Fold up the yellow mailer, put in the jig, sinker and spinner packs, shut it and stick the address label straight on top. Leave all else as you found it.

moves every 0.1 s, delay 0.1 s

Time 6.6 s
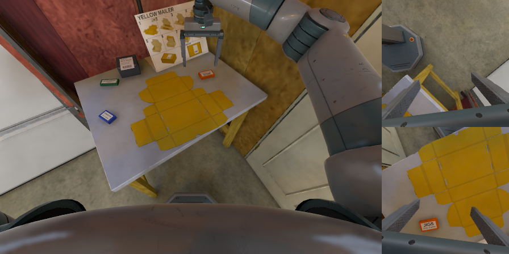C558 R510603398500600500400500499128e577549341 L362580259500600500400500499128e356527176 E500557

B549474560
B544476554
R501498498 B538479546
B531482538
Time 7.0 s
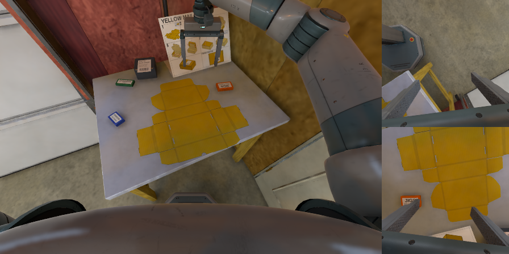C558 R510604398500600500400500499128e577549342 L362580259500600500400500499128e357527175 E500557

B524487530
B516491521
B509495511
hold
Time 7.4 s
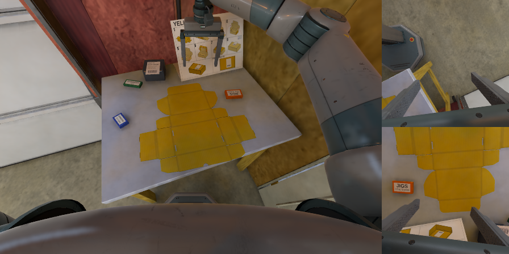C558 R511604397500600500400500499128e577549344 L362580259500600500400500499128e359527175 E500557

hold
hold
hold
hold
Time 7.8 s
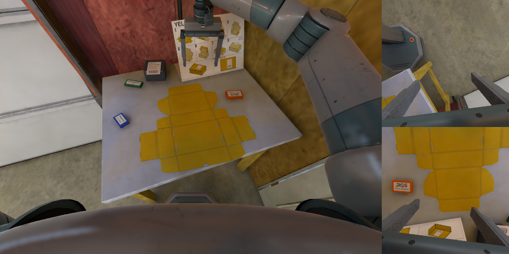C558 R511603398500600500400500499128e577549346 L362581259500600500400500499128e360527176 E500557

hold
hold
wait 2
R501497499 L501497499
R501494499e498495500 L501493499e499494502
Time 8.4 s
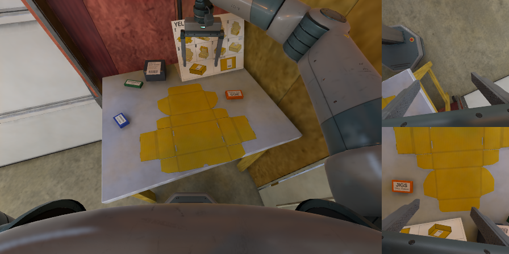C558 R511603398500600500400500499128e577550346 L362580259500600500400500499128e360527176 E500557

R501488499e498489500 L501488499e499489502
R501483499e498484500 L501483499e499483502
R501478499e498480500 L501478499e498479502
R501474499e498475500 L501474499e498475502
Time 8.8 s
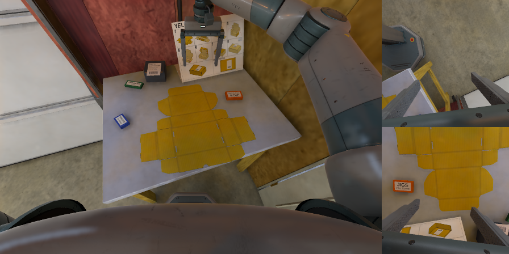C558 R511603398500600500400500499128e577549346 L362580259500600500400500499128e360527176 E500557

R501469499e498471500 L501469499e498471502
R501465499e498468500 L501465499e499469502
R501467499e498470500 L501467499e499470502
R501468499e498471500 L501468499e499471502
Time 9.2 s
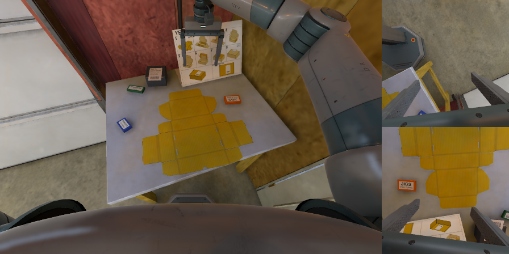C558 R511603398500600500400500499128e577549346 L362580259500600500400500499128e360527176 E500557

R501472499e498474500 L502472499e499473502
R501474499e498475500 L501474499e499474502
R501474499e498475500 L501474499e499475502
R501475499e498476500 L501475498e499476502
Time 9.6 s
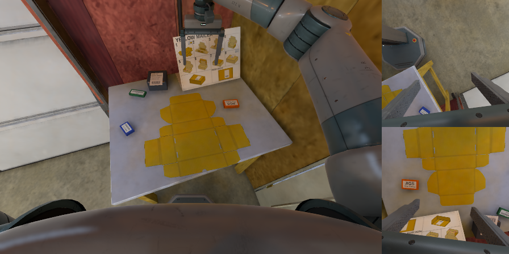C558 R511602398500600500400500499128e577548346 L362579260500600500400500499128e360526176 E500557

R501475499e498476500 L501475498e498476502
R501473498e498475500 L502474498e498474502
R501471498e498473500 L501471499e498472502
R501469498e498471500 L501469499e499470502
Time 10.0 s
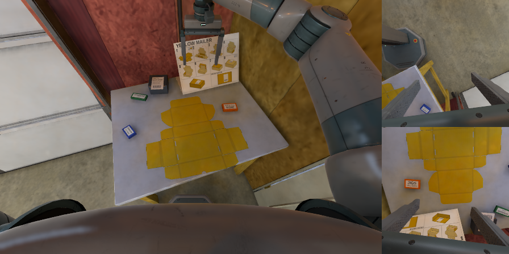C558 R511602398500600500400500499128e576549346 L362579259500600500400500499128e360527176 E500557

R502471499e498472500 L501470499e499471502
R502472499e498473500 L502472499e499472502
R502473499e498474500 L502473499e498474502
R501472499e498473500 L501472499e498473502
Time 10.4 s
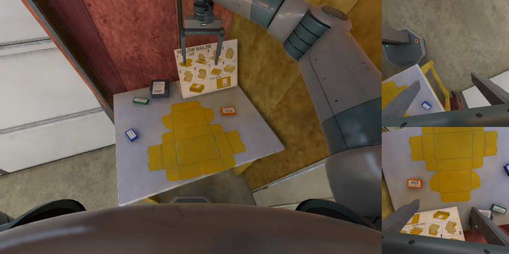C558 R511602398500600500400500499128e577548346 L362579259500600500400500499128e360526176 E500557

R501471499e498472500 L501471499e498472502
R501470499e498471500 L501470499e499470502
R501471499e498473500 L501471499e499472502
R501473499e498474500 L501473498e499474502
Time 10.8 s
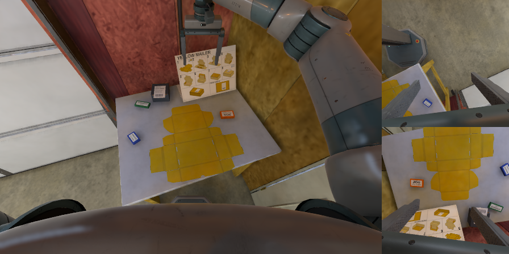C558 R511602398500600500400500499128e577549346 L362579259500600500400500499128e360527176 E500557

R501473498e498475500 L501473498e499474502
R501473498e498474500 L501473499e498474502
R501473498e498474500 L501473499e498473502
R501471499e498472500 L502471499e498472502
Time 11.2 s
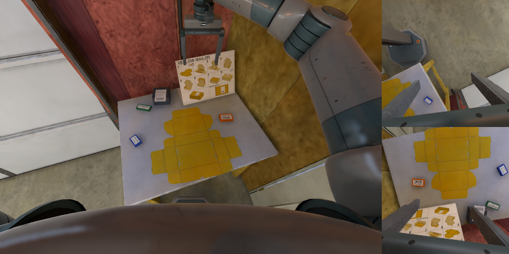C558 R511602398500600500400500499128e577548346 L362579259500600500400500499128e360526176 E500557

R501471499e498472500 L502471499e499471502
R501472499e498473500 L502472499e499473502
R502475499e498476500 L501474498e499475502
R502475499e498476500 L501475498e498476502
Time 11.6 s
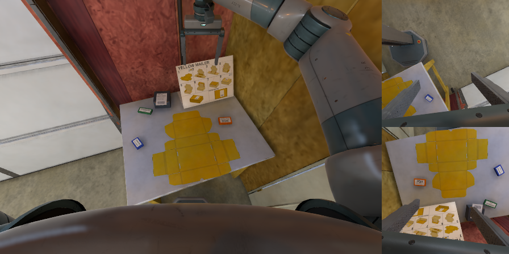C558 R511602398500600500400500499128e577548346 L363579259500600500400500499128e360526176 E500557

R501475499e498476500 L501475498e498474502
R501477498e498475500 L501477499e498474502
R501481498e498480500 L501481499e498477502
R501486498e498485500 L501486499e498484502
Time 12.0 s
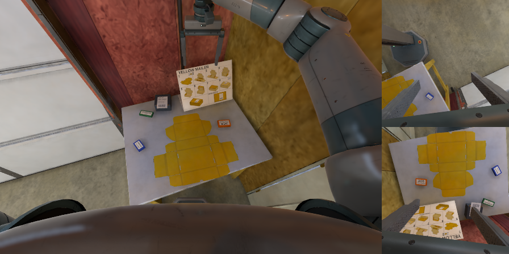C558 R511603398500600500400500499128e577549346 L362580259500600500400500499128e360527175 E500557

R501491499 L502491499
hold
hold
hold
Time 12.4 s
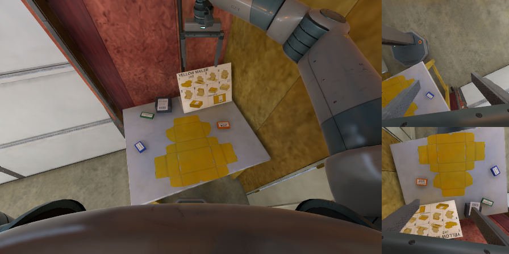C558 R511604398500600500400500499128e577550346 L362581259500600500400500499128e360527175 E500557

L501498498
R502498498
hold
hold
R499500498499501502500
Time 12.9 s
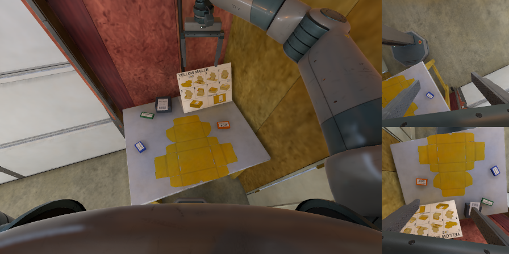C558 R511603398500600500400500499128e577549346 L362581259500600500400500499128e360527175 E500557

R493504495498501505500
R485510491496503510500e503512500
R476514487493505516500e507517499
R467516483490508523500e511521499
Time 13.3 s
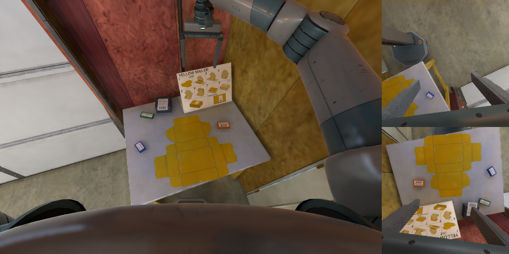C558 R509605397496600498400496500128e578551346 L362581259500600500400500499128e360527175 E500557

R459515480487511528500e516528496
R453511478483515533500e519535494
R449503478480519537500e519540494
R450492482476523540500e523545490
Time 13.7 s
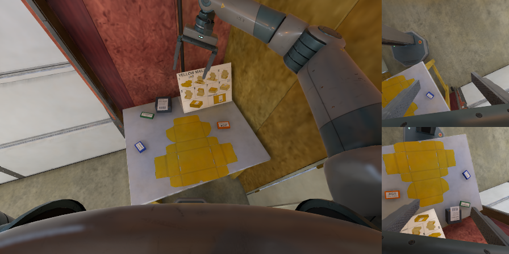C558 R496610391467594487406469513128e582559345 L363581259500600500400500499128e360527175 E500557

R454482489472527542500e525548487
R463472500468531543500e527549484
R475465513465534544500e528548482
R490462527462536543500e529549478
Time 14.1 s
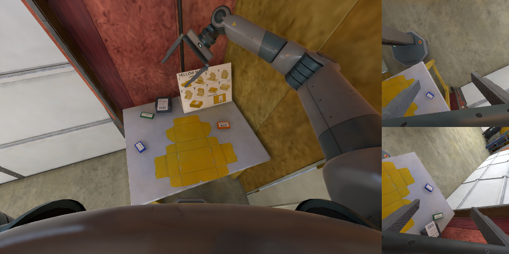C558 R482608387431569478430444545128e590574341 L362581259500600500400500499128e360527175 E500557

R507463540459538541500e529548475
R524470550458538538500e527547474
R539479556457537535500e526544472
R551491559458535533500e525540471
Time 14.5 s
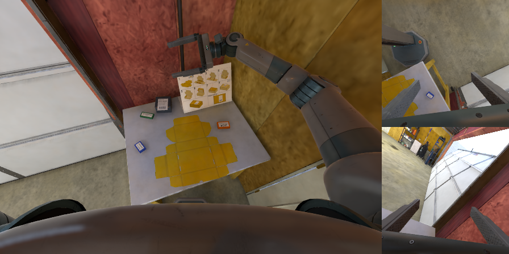C558 R479595398401517498491458590128e600588334 L362580259500600500400500499128e360527175 E500557

R559503558460532530500e522536472
R561513553463529526500e520531473
R560520545467526522500e517527476
R555523536471522519500e515523478
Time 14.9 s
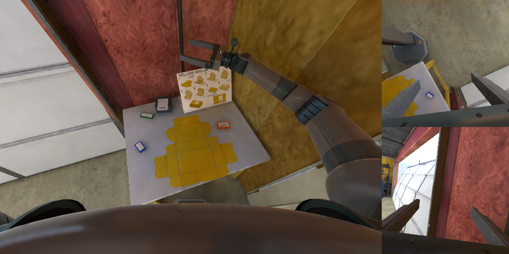C558 R495595417406491533533507594128e608600325 L362581259500600500400500499128e359527175 E500557

R547523527477518515500
R537519519483513511500
R524513511489509507500
R513507505
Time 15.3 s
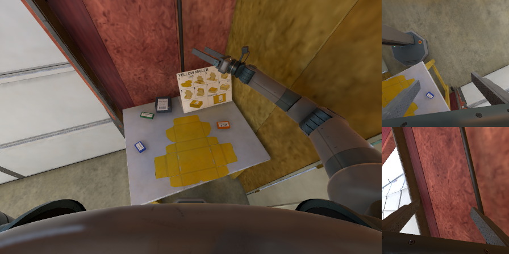C558 R511602428418488556548540578128e613606319 L362580259500600500400500499128e359527176 E500557

hold
R502499500
R501499499500500500500
hold
hold
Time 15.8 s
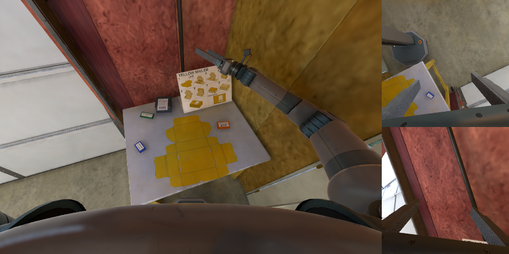C558 R514604430421489560549546574128e614608317 L362580259500600500400500499128e359527176 E500557

hold
hold
R502497498
R502497497
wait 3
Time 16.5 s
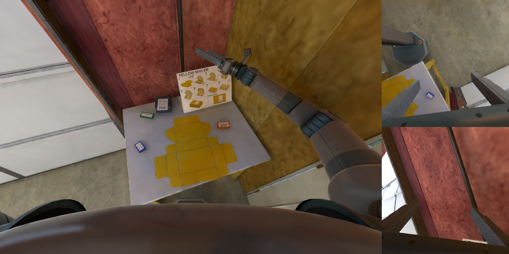C558 R514604429421489560549546574128e614607317 L362580259500600500400500499128e359527176 E500557

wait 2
R501499500499501501500
R501500501497502503500
R500501502495503505500
R500503504492505507500
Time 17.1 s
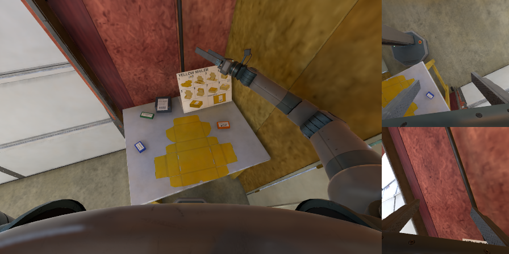C558 R514604430422489561550548572128e614608317 L362580259500600500400500499128e359527176 E500557

R501505506489507509500
R502506507486509512500
R503508508483511515500
R506513508480513518500
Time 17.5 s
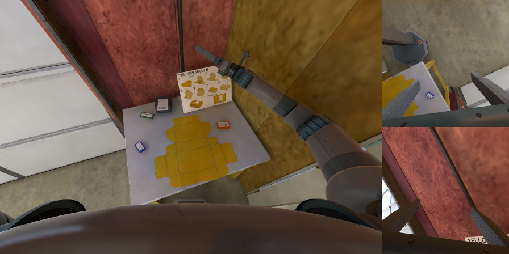C558 R514606432428489568549562561128e612611316 L362580259500600500400500499128e359527176 E500557

R510517507478515520500
R513523506476516523500e479533483
R517528503474518525500e478534481
R522534500471520527500e477535479
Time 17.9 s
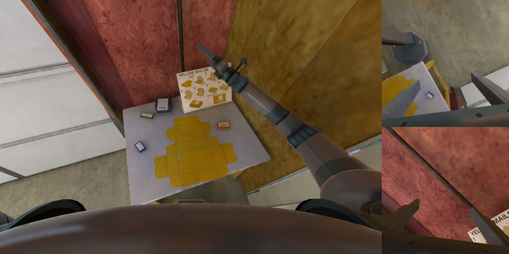C558 R517612435442494581540585535128e607620312 L362581259500600500400500499128e359527176 E500557

R526541495469521528500e476536476
R529548489468522530500e475537473
R532554482467524530500
R535560474466525531500
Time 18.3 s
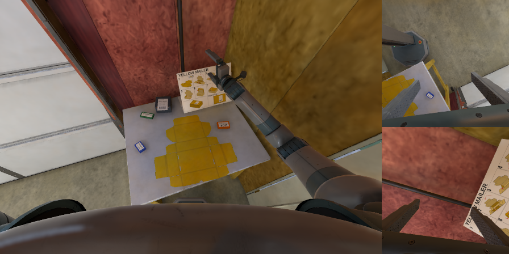C558 R525626434463510592514599494128e600631304 L362581259500600500400500499128e359527176 E500557

R536564466466527531500
R537568457466528531500
R536570448465529530500
R535571440466529528500
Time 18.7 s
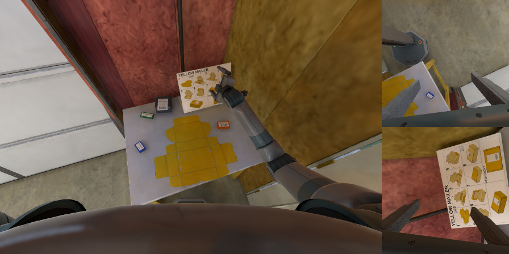C558 R537647423482538591473587459128e592643293 L362580260500600500400500499128e359527176 E500557

R532569433466529526500
R529566427467529524500
R527561423468528522500
R524556421470528520500
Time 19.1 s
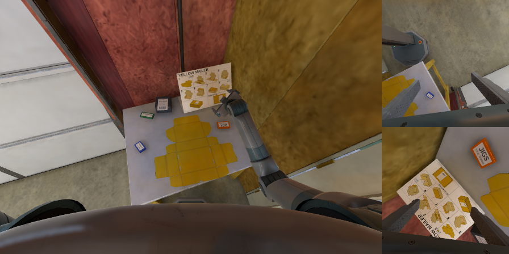C558 R547670402493567574435554446128e584652279 L362580260500600500400500499128e359527176 E500557

R520549421471526518500
R517543422473525515500
R513536426475522513500
R511530432478520511500
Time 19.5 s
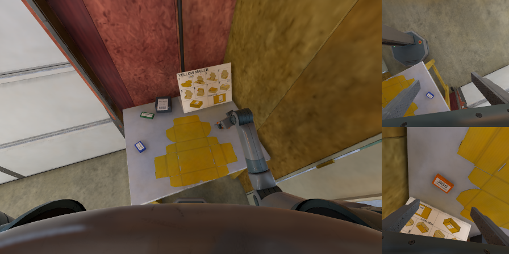C558 R554686376496586551412522457128e578657267 L362580260500600500400500499128e359527176 E500557

R509523440481517509500
R507518449484514507500
R505513459487511505500
R504509469490508504500
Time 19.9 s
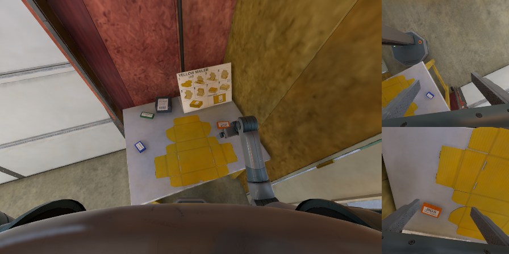C558 R557694357495595532404504472128e574660257 L362580260500600500400500499128e359527176 E500557

R503505480493505502500
hold
hold
hold
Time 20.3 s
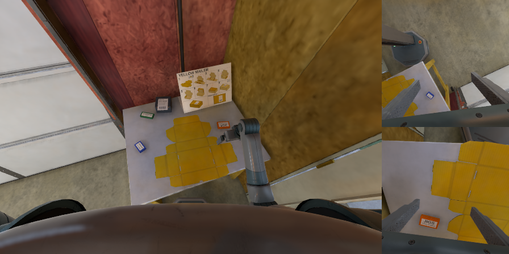C558 R558696350494597525403500478128e572661255 L362580260500600500400500499128e359527177 E500557

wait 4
R500500500
hold
hold
hold
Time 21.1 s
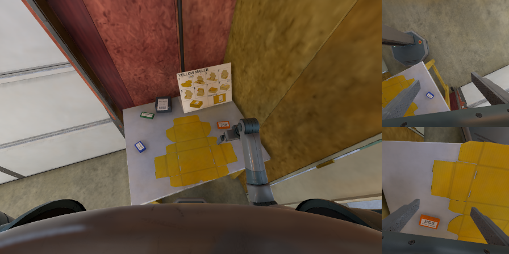C558 R558696350494597525403500478128e572661255 L362580260500600500400500499128e359527176 E500557

hold
L501499500
L500500502500501501500
L498502506499501502500
L496504510498502503500
L495507515498503503500
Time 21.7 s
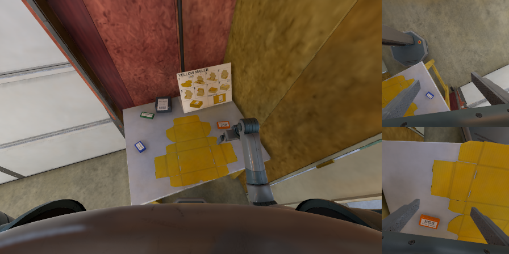C558 R557696351494597525403500478128e572661255 L362581261499600500400499499128e358527178 E500557

L493510519498504504500
L492513524498504505500
L492516528497505506500
L493519532497506506500
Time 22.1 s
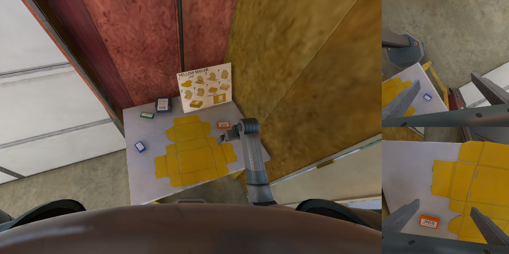C558 R558696350494597525403500478128e572661255 L359584267495600497400495503128e354526185 E500557

L494522536497507506500
L495526539498507506500
L498531542498508506500
L501535544499508506500
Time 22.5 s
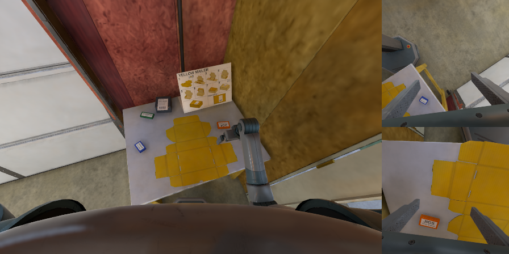C558 R558696350494597525403500478128e572661255 L357591278488599493401489511128e346528200 E500557

L505540546499509506500
L510544547500509505500
L515548547500509504500
L520552545501509503500
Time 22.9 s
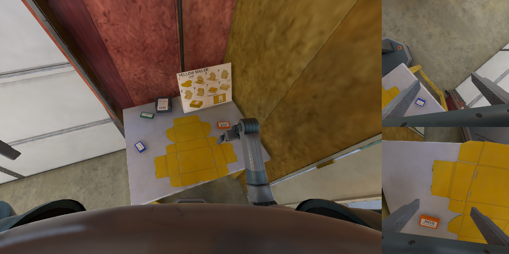C558 R558696350494597525403500478128e572661255 L357604293481598493404483520128e339535219 E500557

L525554543502509502500
L529557540503509501500
L534558536503508500500
L538559532503507499500
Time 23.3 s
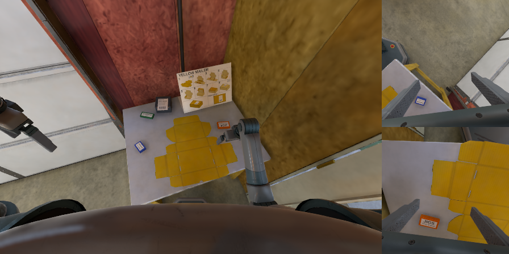C558 R558696350494597525403500478128e572661254 L364622308478597496407480530128e336550238 E500557

L542558528503507498500e508555543
L544557524503506497500e511558537
L546554519504505496500e514559530
L547552514504504496500e515556524
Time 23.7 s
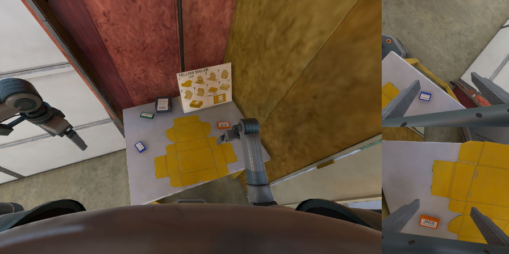C558 R558696350494597525403500478128e572661254 L376642319479598500409481537128e337567253 E500557

L546548511504504496500e517553520
L545543508503503496500e518551517
L542539505503502496500e518546513
L539534503503501496500e517541509
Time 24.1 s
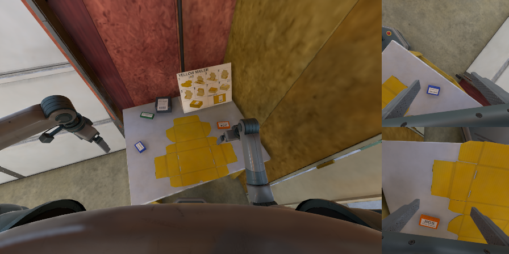C558 R558696350494597525403500478128e572661254 L391659324484599504410484540128e342585260 E500557

R501499499 L535529501503501496500e516535506
L531524500502501496500e514530504
L526519499e512525503
L520514499501500497500e510519502
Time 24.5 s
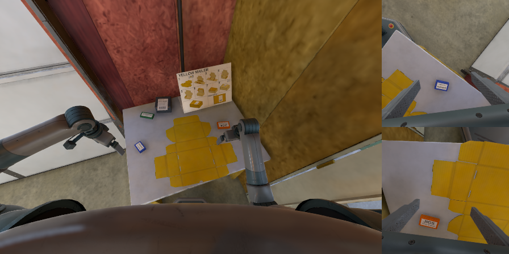C558 R557696350494597525403500478128e572661254 L402670325488599507410486541128e348598263 E500557

L514509499
L508504499501500499500
hold
hold
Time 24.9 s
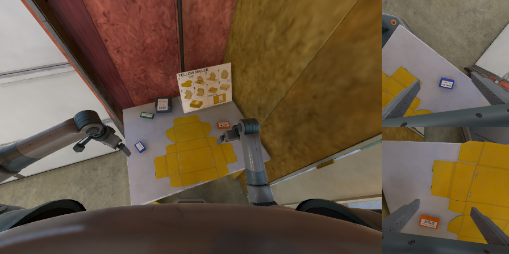C558 R557696350494597525403500478128e572661254 L408674325491599508409488541128e350603263 E500557

hold
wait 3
L502498498
hold
hold
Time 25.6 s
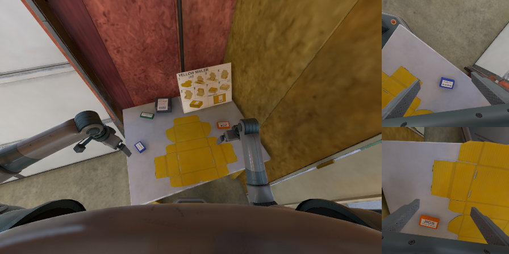C558 R557696350494597525403500478128e572661254 L408674325491599508409488541128e350603263 E500557

hold
R501500500500500500460 L502500499500500500460
R500503502499500500460 L510505502500497499460
R499507506497500499460 L519513506499493499460
R498513512494500499460 L532524510499487498460
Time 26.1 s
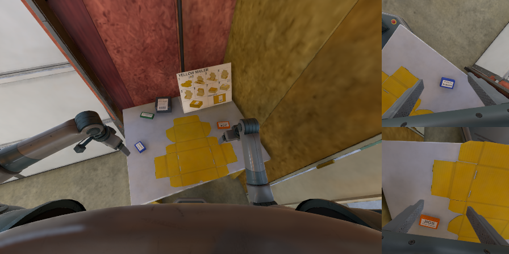C558 R558697350495597525403500478092e572661254 L409674325491599508409488540095e351603264 E500557

R498518517491501498460 L542532514499484497460
R497522522489501498460 L548537516499481497460
R496524523488500498460 L551539517499480497460
R496526523489500498487 L551539516499480497460
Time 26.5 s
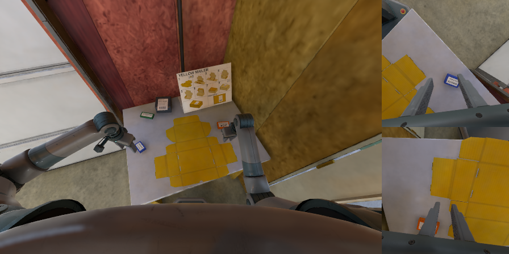C558 R556702355497599516402500478014e570659263 L420683329493600506404492525048e361616270 E500557

R497528521490500498500 L552539516499480497464
R497531519492500498500 L551539516499480496500
R497533516494500499500 L551539516499481496500
R497534514497500499500 L549541517499481496500
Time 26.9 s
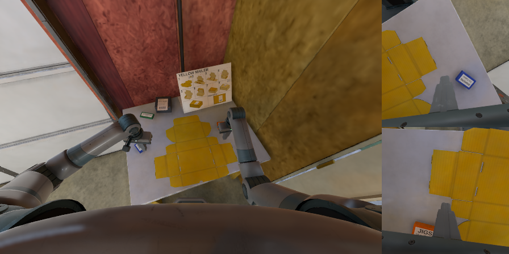C558 R555712362499600503402500478000e567655276 L437697335496600502400496502000e377631275 E500557

R498534511 L545544517499483497500
R499529508500500500500 L534550517500486498500
R500524505 L522553516500491499500
R500517503 L511550513
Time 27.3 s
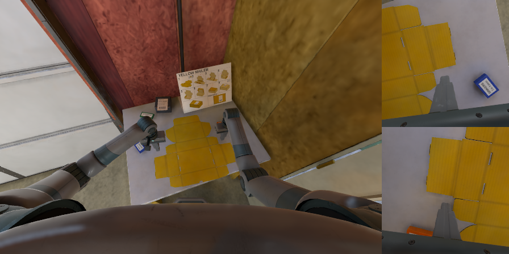C558 R554723367500600500402500478000e565653282 L451712341499600500402499482000e394641279 E500557

R499513501 L503541510501498499500
R500510500 L500530505
R500509499 L499521502
L500512500
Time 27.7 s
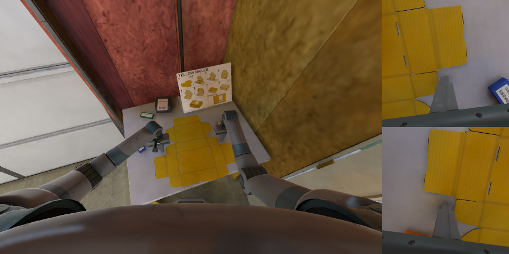C558 R553729368500600500402500478000e564652283 L454727345500600500402500478000e401644279 E500557

hold
hold
hold
R497502498 L503501500
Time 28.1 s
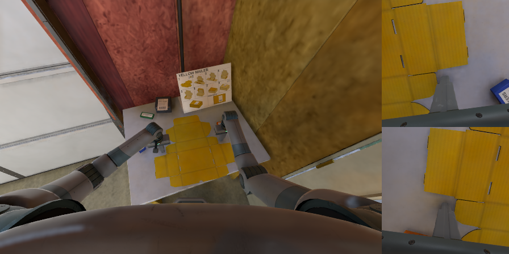C558 R553729369500600501402500478000e564652285 L454729346500600500402500478000e402645280 E500557

R493500498 L505499501
R491501497 L507500501
R489501497 L510500502
R490501496 L509500501
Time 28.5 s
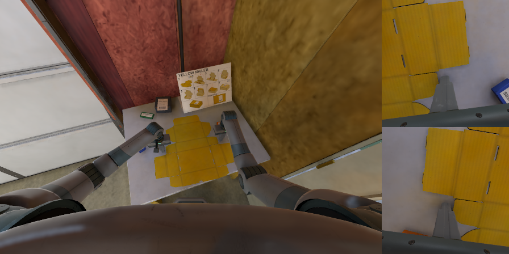C558 R552729368500600500402500478000e564652284 L455729346500600500402500478000e403645280 E500557

R490501496 L509500501
R492501497
R495500498 L505499500
R496498498 L504497500
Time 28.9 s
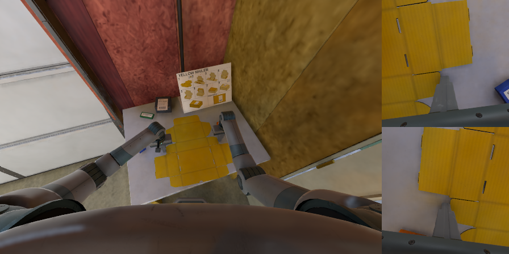C558 R550729368501600501402501478000e563653283 L456729346500600500402500478000e404645281 E500557

R496494498 L503493500
R496489498 L504488500e497496505
R495483497 L505482500
R492477497 L509476500
